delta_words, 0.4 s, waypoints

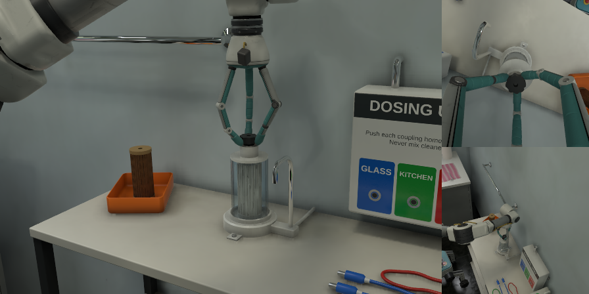R 48 266 948, 0 100 0, -80 0 60, 28, tips 0 -20 198, 19 7 199, -16 13 199. Base. Camera 456, -1 28 96, 100 3 0

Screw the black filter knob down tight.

R left 1 up 1 away 2 cw 13 open 38t500547477i439477462m549457463 B500500500
